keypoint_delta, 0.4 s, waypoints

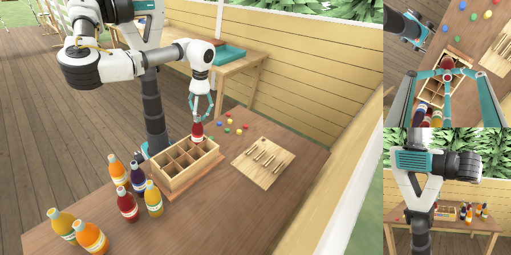R 37 498 636, 0 100 0, 67 0 -74, 18, tips 0 -14 199, 13 9 199, -14 9 199. Base. Camera 721, 1 66 76, 100 -2 0

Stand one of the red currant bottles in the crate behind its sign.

R500524501510501488490501510t500516495i476488490m524488490 B500500500
